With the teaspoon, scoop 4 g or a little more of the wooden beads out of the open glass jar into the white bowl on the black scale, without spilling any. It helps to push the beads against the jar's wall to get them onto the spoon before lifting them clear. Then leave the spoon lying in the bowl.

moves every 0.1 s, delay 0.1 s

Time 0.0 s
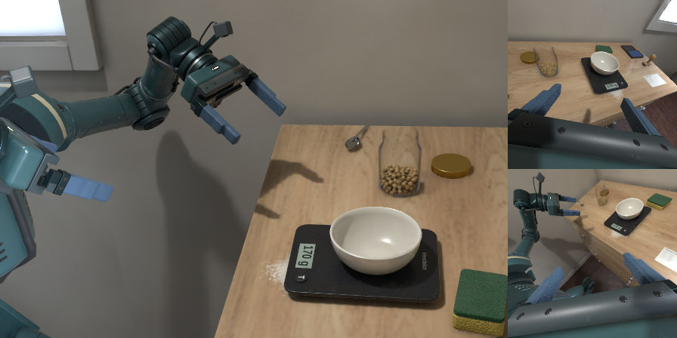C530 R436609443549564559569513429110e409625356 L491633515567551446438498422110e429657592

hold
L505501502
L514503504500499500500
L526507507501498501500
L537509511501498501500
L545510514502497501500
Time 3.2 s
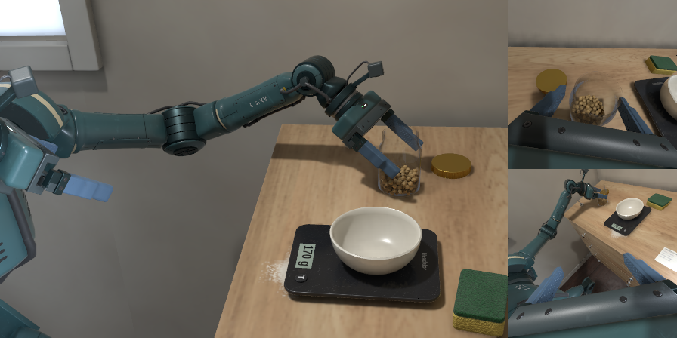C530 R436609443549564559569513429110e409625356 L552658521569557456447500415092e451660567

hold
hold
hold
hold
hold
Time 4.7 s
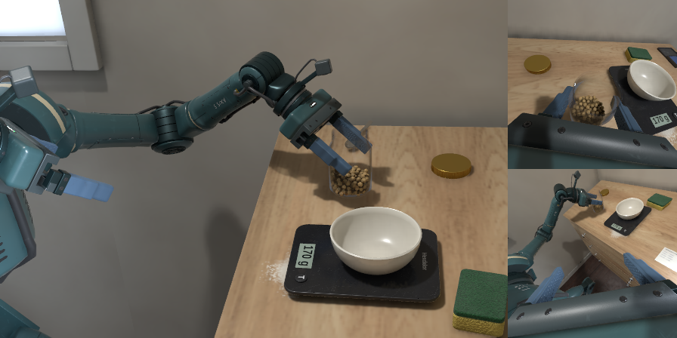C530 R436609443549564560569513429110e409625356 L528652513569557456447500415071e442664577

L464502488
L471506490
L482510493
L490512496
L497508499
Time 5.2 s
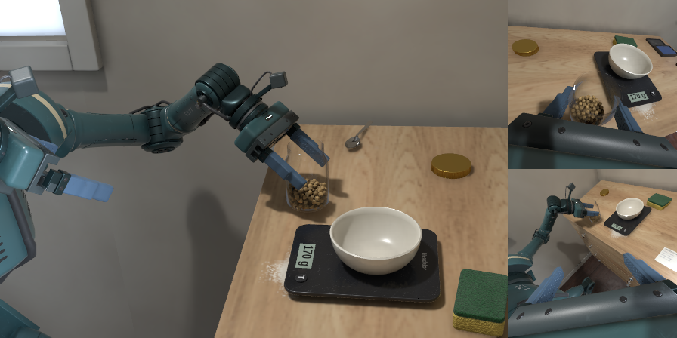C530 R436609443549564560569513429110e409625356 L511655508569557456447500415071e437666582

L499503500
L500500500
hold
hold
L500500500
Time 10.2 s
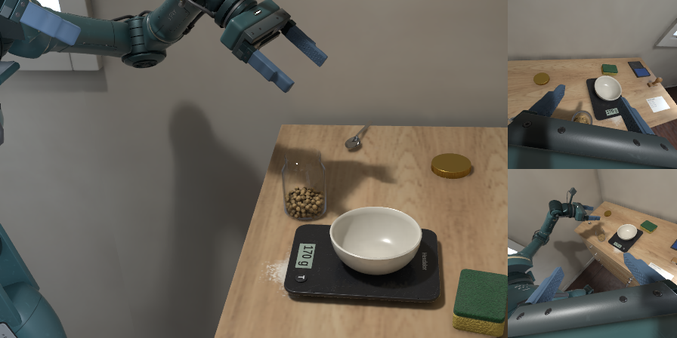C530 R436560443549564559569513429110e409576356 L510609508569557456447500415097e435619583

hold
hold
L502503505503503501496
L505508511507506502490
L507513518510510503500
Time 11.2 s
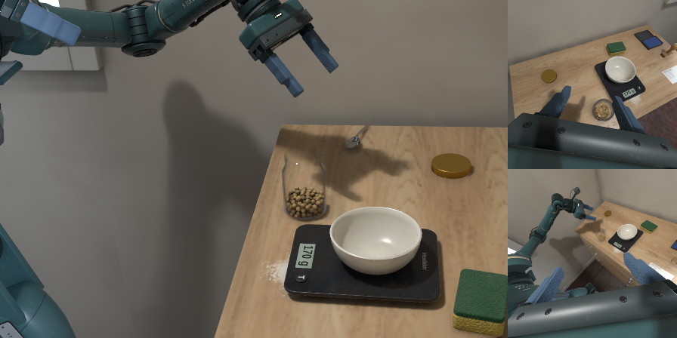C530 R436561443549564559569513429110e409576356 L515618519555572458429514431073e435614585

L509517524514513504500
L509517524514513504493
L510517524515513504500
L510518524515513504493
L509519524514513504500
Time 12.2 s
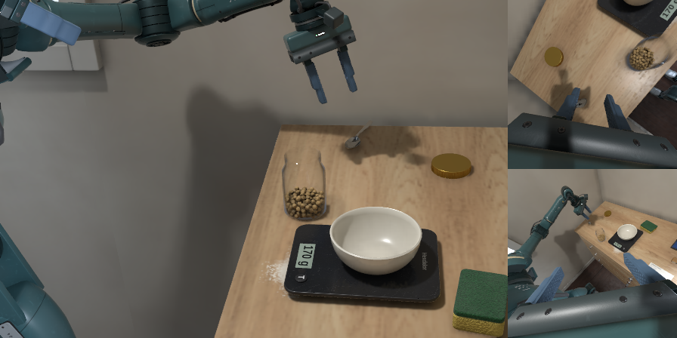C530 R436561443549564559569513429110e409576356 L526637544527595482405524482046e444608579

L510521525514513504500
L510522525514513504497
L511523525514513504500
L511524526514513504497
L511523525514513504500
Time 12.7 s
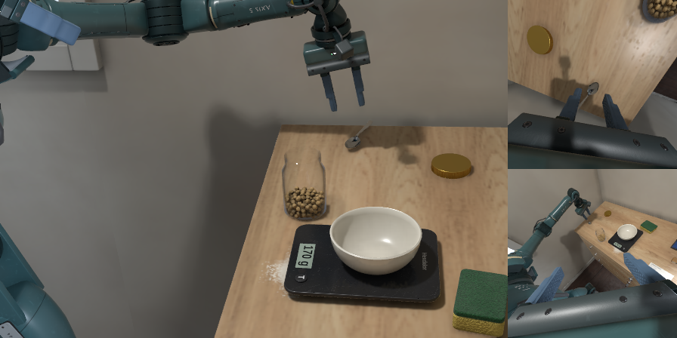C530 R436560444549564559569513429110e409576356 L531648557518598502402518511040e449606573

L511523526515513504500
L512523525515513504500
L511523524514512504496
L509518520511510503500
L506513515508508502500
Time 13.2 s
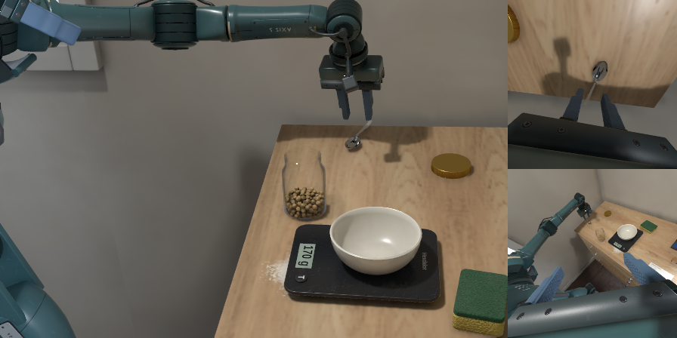C530 R436561444549564559569513429110e409576356 L537661569513596523407504536033e455605562

L504507508505504500500
L502502503502501500500
hold
hold
L500500499500500500489
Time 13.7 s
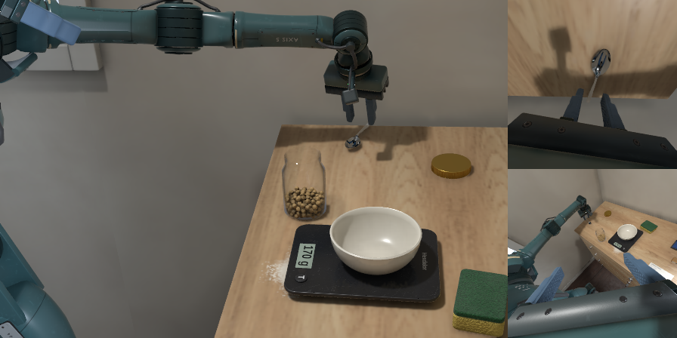C530 R436560444549564559569513429110e409576356 L539664574513595530410500543033e457605557

L500502501
L500505502
L500506502
L501506502500501500500
L501505503
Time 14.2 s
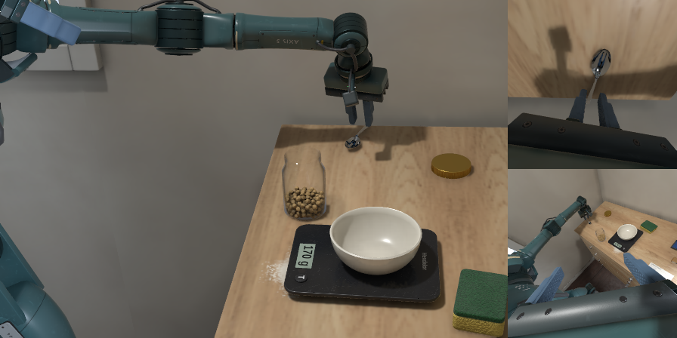C530 R436561444549564559569513429110e409576356 L539666574513595530410499543022e457605556

L500505503
L500505502
L500506501
L501506501
L501506500
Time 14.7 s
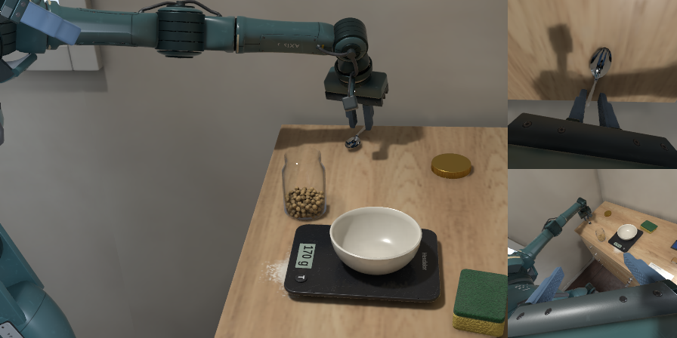C530 R436560444549564559569513429110e409576356 L539669575514595530410499543022e458606554

L500505500
L500506500
L500506501
L500505500
L500504500
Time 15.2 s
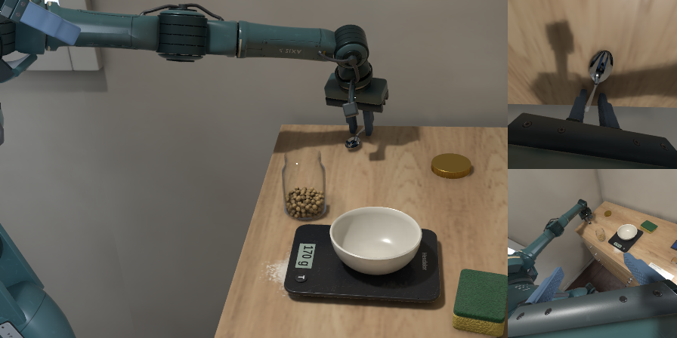C530 R436560444549564559569513429110e409576356 L539672576514595529410499543022e459606550

L500500500
hold
hold
hold
hold
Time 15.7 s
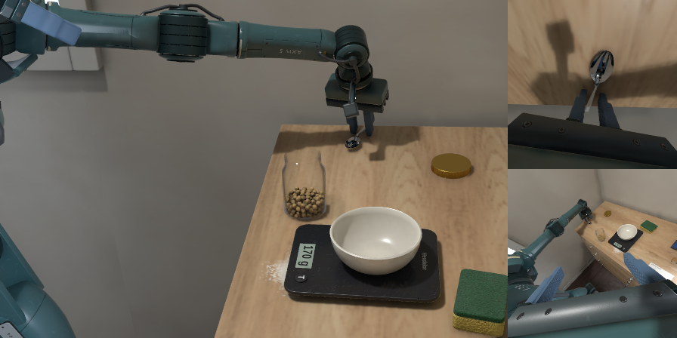C530 R436561444549564559569513429110e409576356 L540672576514595530410499543022e459606550

hold
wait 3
L499500497500500499496
L498500494500500499478
L498500497500500500500
hold
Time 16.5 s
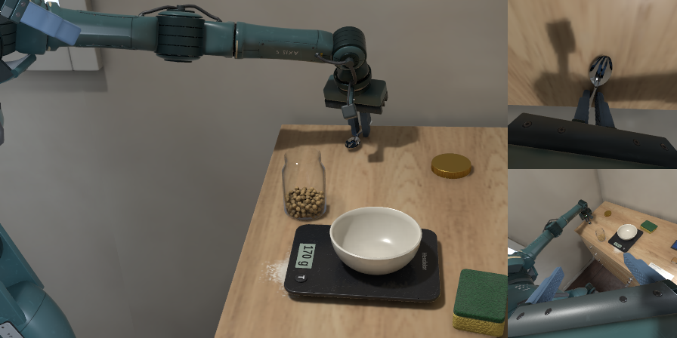C530 R436560444549564559569513429110e409576356 L539672574515594530410500544007e457608555

L500500499
hold
hold
hold
hold
L498492497500496500500
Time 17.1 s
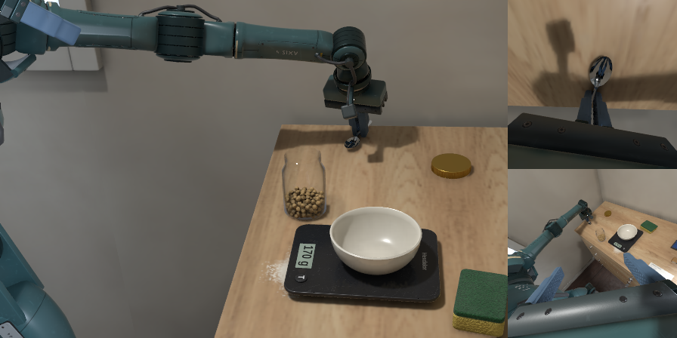C530 R436560444549564559569513429110e409576356 L539672574514595530410500544006e457608555

L496484494500492500500
L493483491500487500500
L490489489500483500500
L489495487500481500500
L490499487500480500500
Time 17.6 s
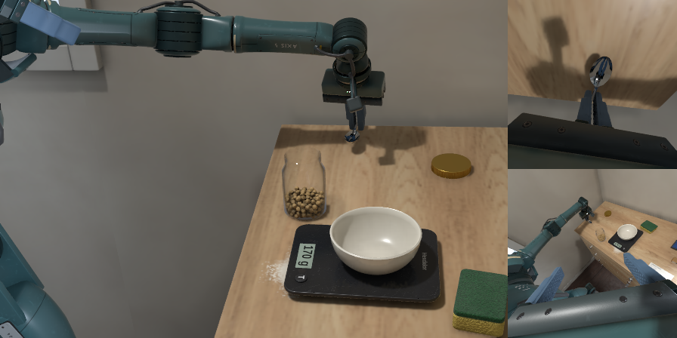C530 R436560444549564559569513429110e409576356 L536666571509594531404500528006e456606557

L490500486500481500500
L490500486500481500500
L489500486499481501500
L489500486499481501500
L489500487500481500500
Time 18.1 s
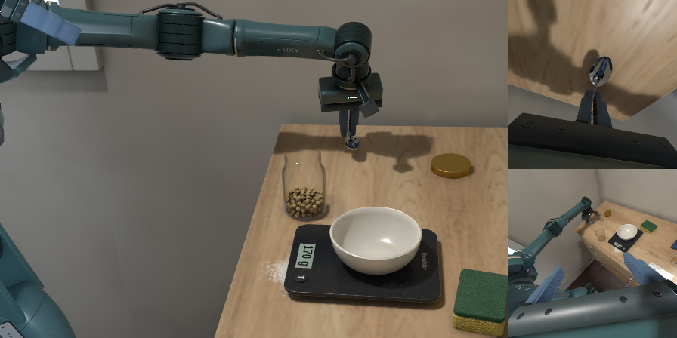C530 R436560444549564559569513429110e409576356 L531666564498595532400500493006e458607554

L489500487500481500500
L490500486500480500500
L490500486500480500500
L490500486500481500500
L489500487500481500500
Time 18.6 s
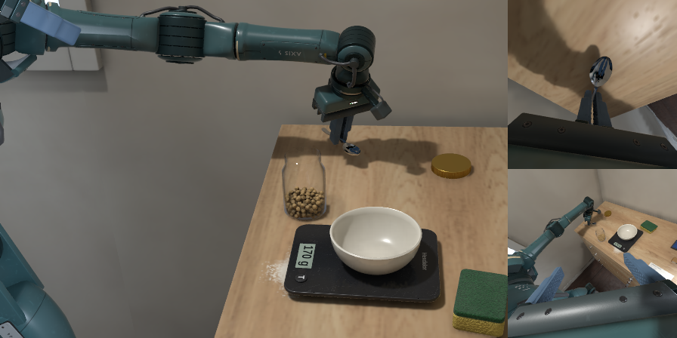C530 R436560443549564559569513429110e409576356 L525666557487595529409500458006e458607551

L489500487500481500500
L489500486500481500500
L490500486499481500500
L490501486500481500500
L490504487500481500500
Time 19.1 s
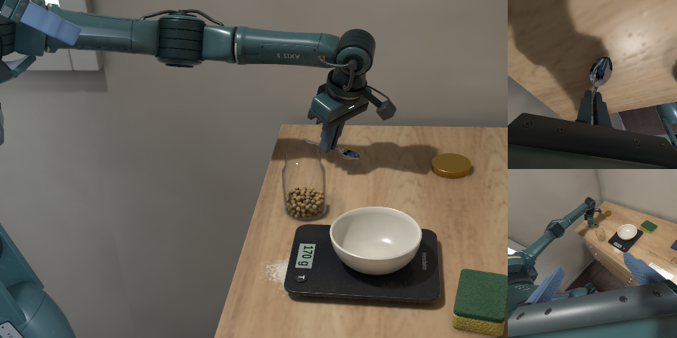C530 R436560443549564559569513429110e409576356 L519666550478595523428500430006e458609551

L490508487500482501500
L493510490499486501500
L495511493500490500500
L497509497
L499506499500498499516
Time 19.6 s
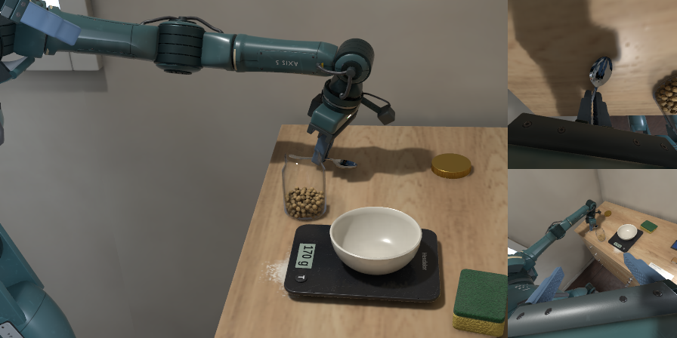C530 R436560443549564559569513429110e409576356 L515670544472595515450499413006e457611550

L501503500
hold
hold
hold
L500499500498500496500
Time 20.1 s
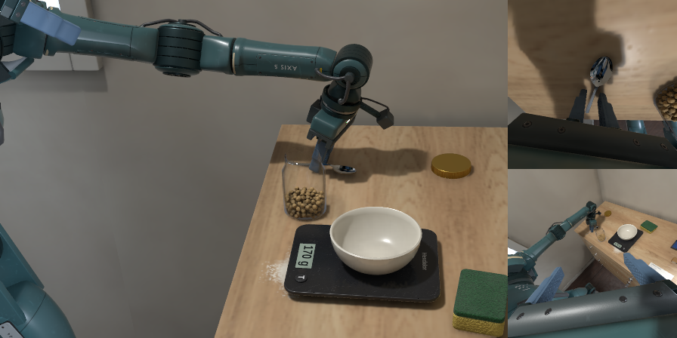C530 R436560444549564559569513429110e409576356 L515672544472595515452499412022e457612550

L500498500496500492500e487513524
L498498501493500488500
L498498501491500484503
L499497501491500482500
L499496500491500482505
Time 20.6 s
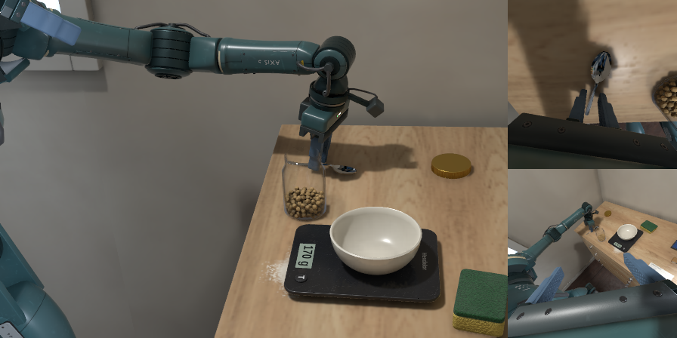C530 R436561443549564560569513429110e409576356 L515671544485598508452499412022e450618563

L499497499490500483500
L499498500490500483500
L499498501491500483500
L499498501491500483500
L498500500491500483500
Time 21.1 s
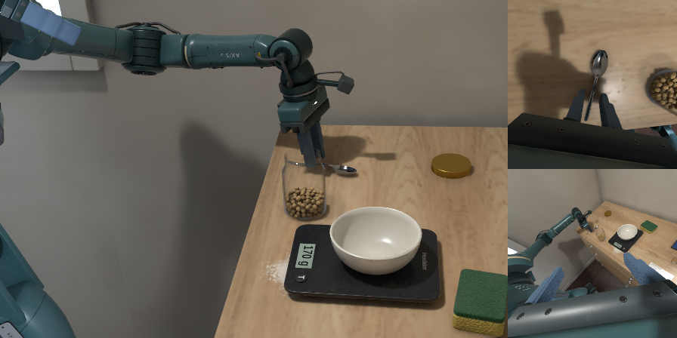C530 R436560444549564560569513429110e409576356 L514669544519598489452500412027e435622581

L498500500490500482497
L499500501490500482500
L499500501491500483500
L498500501491500483500
L498500501491500483500
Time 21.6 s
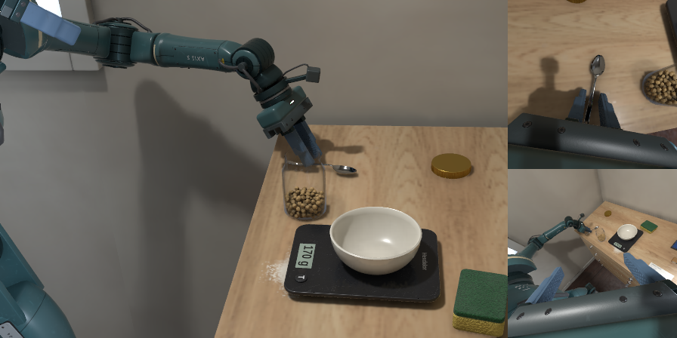C530 R436560444549564560569513429110e409576356 L513669545548584474452500412024e419623592

L498500501491500482500
L499500501491500483500
L499500501492500486500
L500499500494500489500
hold
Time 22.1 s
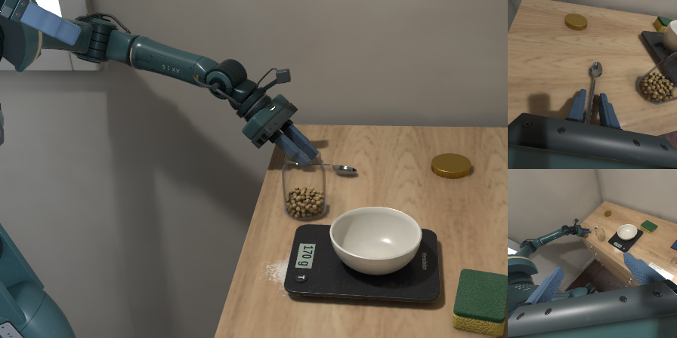C530 R436560444549564560569513429110e409576356 L512669545569562462452500412024e408621598

L500500500
hold
hold
hold
L501501500500501500500
L501502500
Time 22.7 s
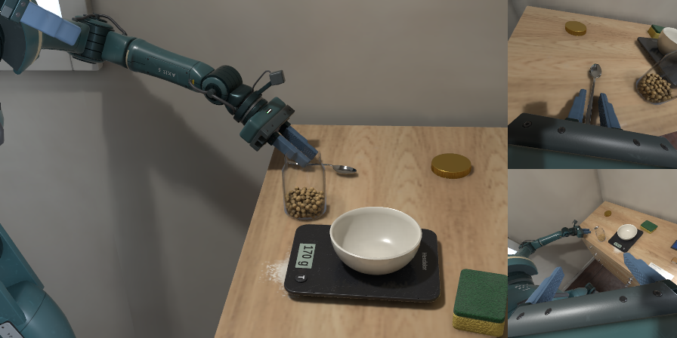C530 R436560444549564559569513429110e409576356 L512669545572557460452500412024e406621599

L501504500
L500505500
L500505500
L500505500
L500505500
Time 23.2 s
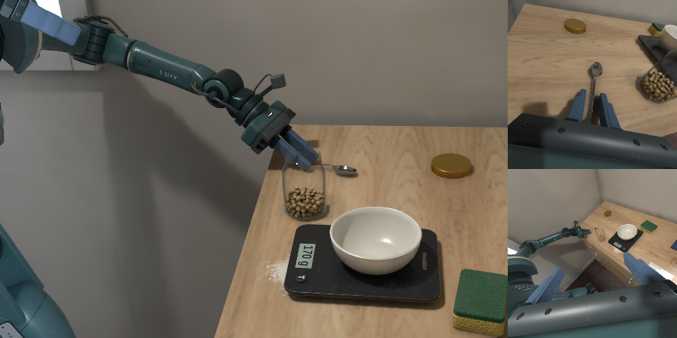C530 R436560444549564559569513429110e409576356 L513670545572557460451500413024e407622598

L500500500
hold
hold
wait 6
L500500500500500500494
hold
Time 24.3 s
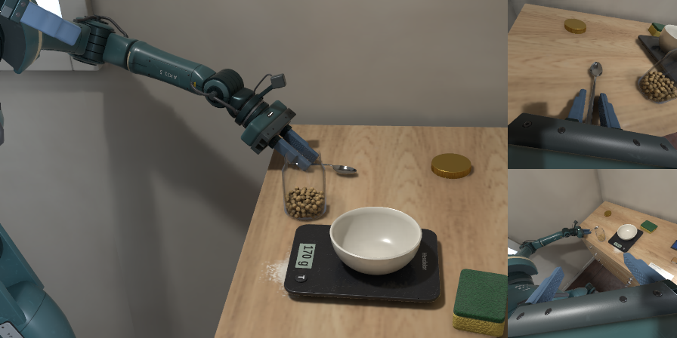C530 R436560444549564559569513429110e409576356 L513670545572557460451500413024e407622598

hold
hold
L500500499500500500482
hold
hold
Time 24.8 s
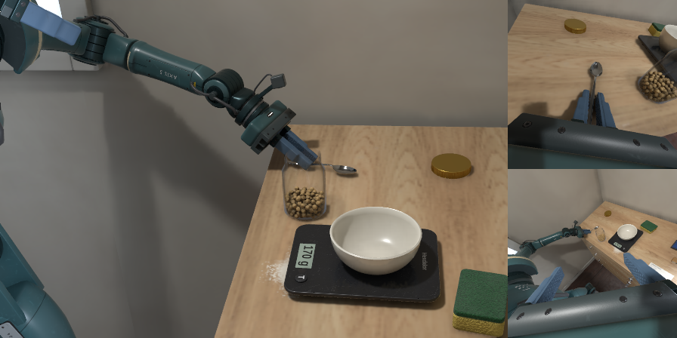C530 R436560444549564559569513429110e409576356 L513670545572557460451500413009e407622598

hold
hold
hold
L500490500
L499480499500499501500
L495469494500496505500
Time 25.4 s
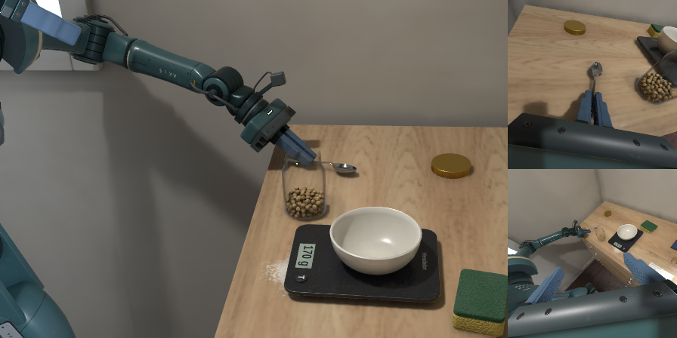C530 R436561444549564559569513429110e409576356 L512669545572557460451500413007e407622598

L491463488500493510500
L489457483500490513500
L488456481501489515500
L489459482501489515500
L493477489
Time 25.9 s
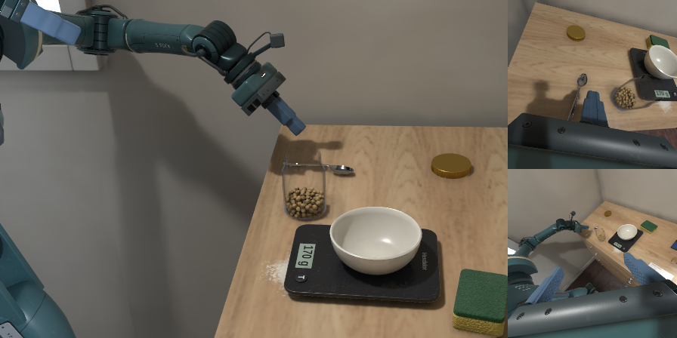C530 R436560444549564559569513429110e409576356 L507647538564571471466492406000e411618599

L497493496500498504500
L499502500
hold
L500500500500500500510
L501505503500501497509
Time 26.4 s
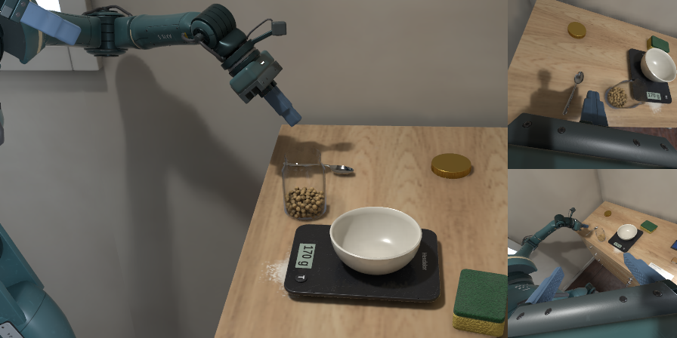C530 R436560443549564559569513429110e409576356 L506644536561575473470491405000e415619597

L502513507500503494523
L503525511500504491500
L504532514500505489520
L504535515500506488500
L503534514501506489500
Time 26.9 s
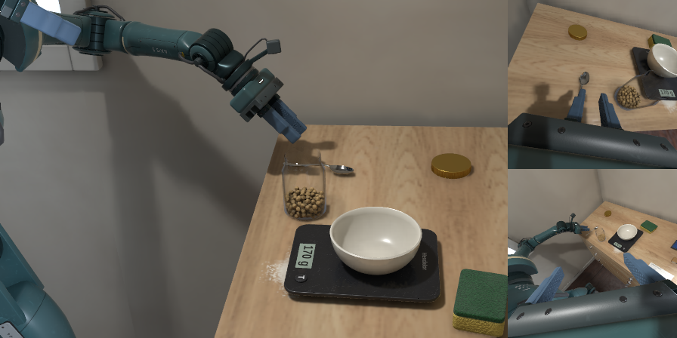C530 R436560443549564560569513429110e409576356 L508654541569566469463495407028e409618599

L503527510501504491500
L502519506500503494500
L501510503
hold
L500501500500500499500
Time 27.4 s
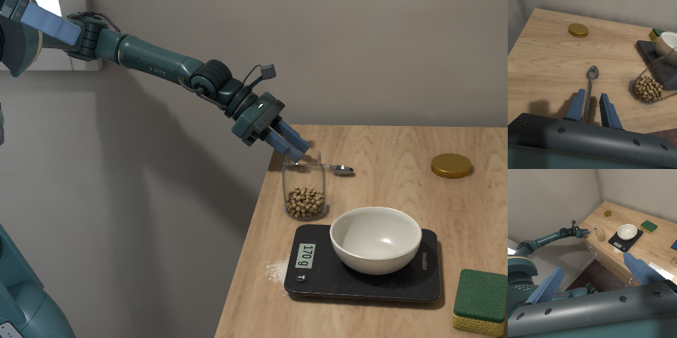C530 R436560444549564559569513429110e409576356 L509665545574558465457500410028e403620600

L500500500
hold
hold
hold
L501501500500500500494
L503502500
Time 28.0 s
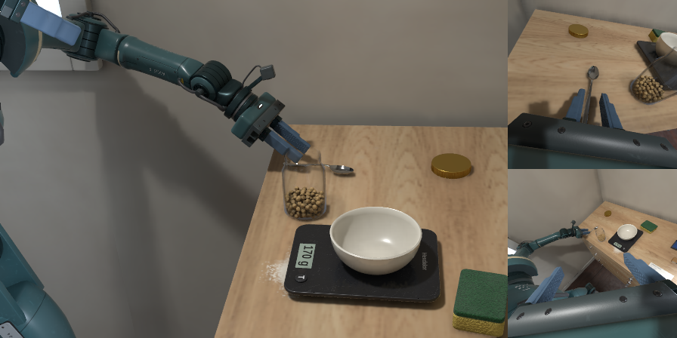C530 R436560444549564559569513429110e409576356 L509665545574557465457500410028e403621600

L504502501
L505502501
L504504500
L502506500
L500506500
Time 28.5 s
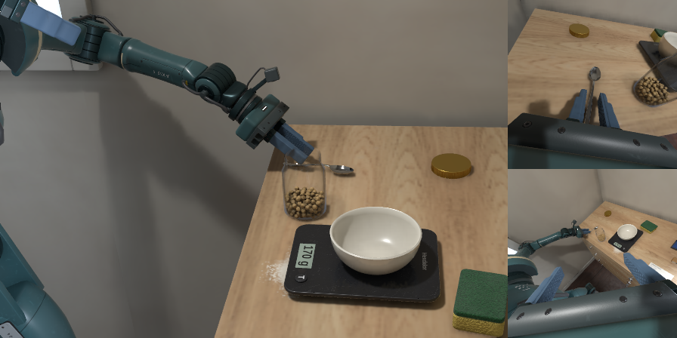C530 R436560444549564559569513429110e409576356 L511667545574557465457500410022e404622599

L499506500
L499506500
L500505500
L500505500
L500505500500501500500
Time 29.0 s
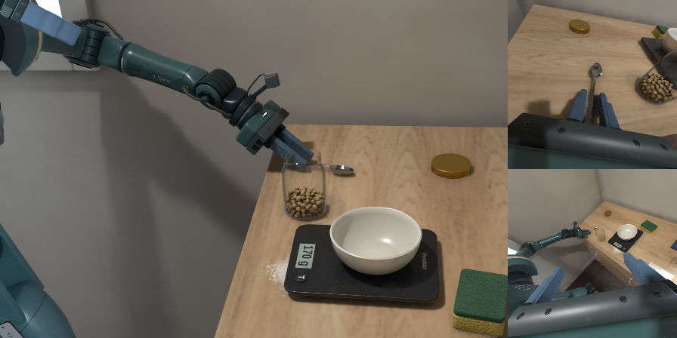C530 R436560444549564559569513429110e409576356 L511670545574557465457500410022e404624598

L500505500
L501505501
L500500500
hold
hold
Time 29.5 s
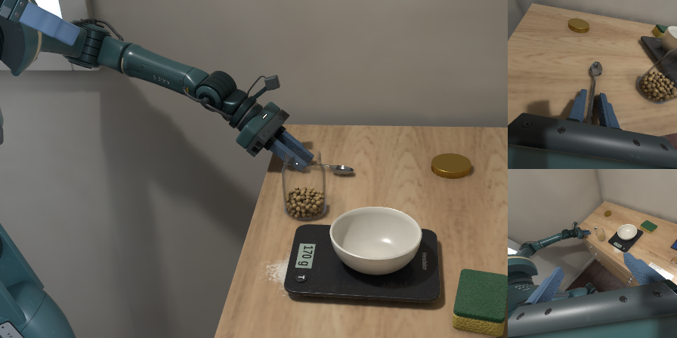C530 R436561443549564559569513429110e409576356 L511670545574557464456500410022e404624598

hold
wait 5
L501500501500500500496
hold
hold
hold
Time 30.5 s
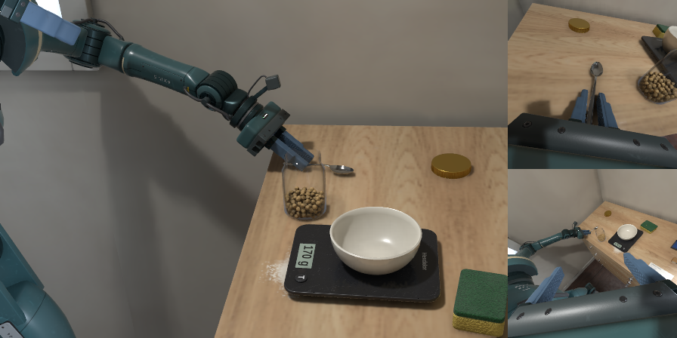C530 R436560444549564559569513429110e409576356 L511670545574557464456500410018e405623598

L500500500500500500482
hold
hold
hold
hold
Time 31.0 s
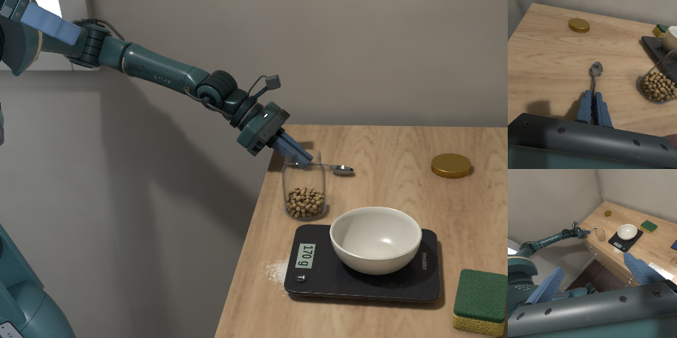C530 R436560444549564559569513429110e409576356 L511670545574557464456500410007e405623598

hold
L500491500
L499480499500499501500
L496469494500496505500
L492462487500493510500
L490456483500490514500
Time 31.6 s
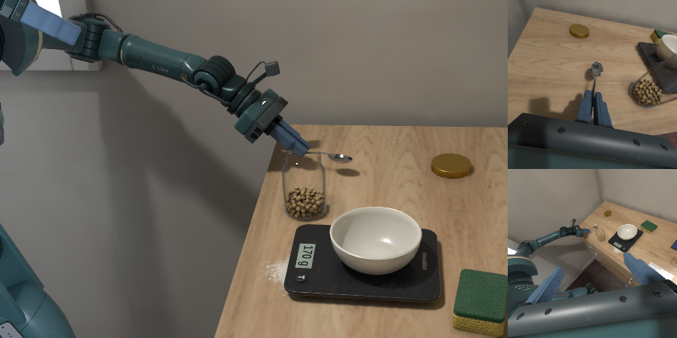C530 R436560444549564559569513429110e409576356 L510661544572561467460498409007e405621599

L489456481500489515500
L489457480500489516500
L490458480500489517500
L492460480500489517500
L493466480500489516500
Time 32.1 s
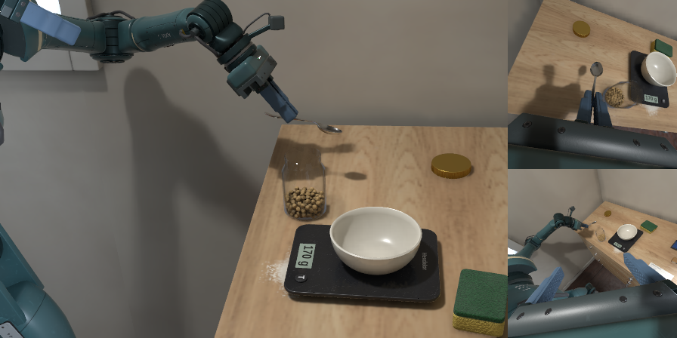C530 R436560444549564559569513429110e409576356 L504641535560577479478490403007e418621594

L493471480500488516500
L494476481500488516500e542487471
L495480481500489517500e538477476
L496483481501489517500e532472481
L497487481500489516500e528474480
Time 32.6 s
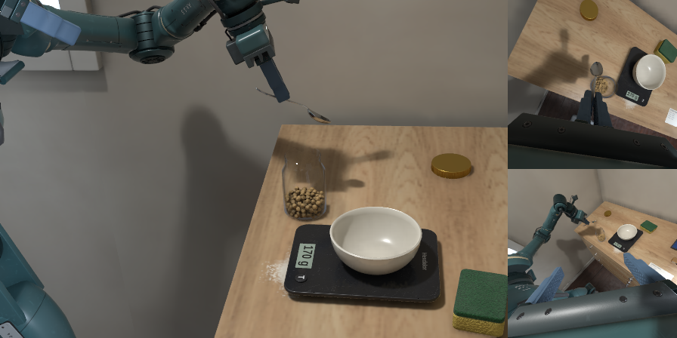C530 R436561443549564559569513429110e409576356 L501626524535593490504488401007e440616580

L498491482500489516500e524475480
L498494482500489516500e520476482
L499494482500488515500e518476482
L500495483500488515500e516476482
L501496484500488516500e515477480
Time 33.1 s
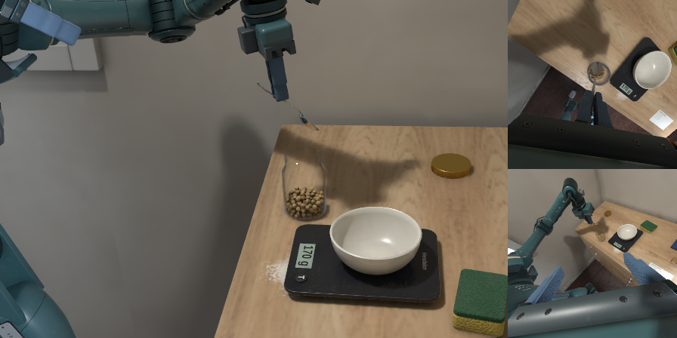C530 R436561443549564559569513429110e409576356 L499622514509599495527493404007e452603569

L502497484499489516500e513476481
L502497484499489515500e511479481
L502498488500491512500e508483484
L502499491500493509500e506487487
Le503493494
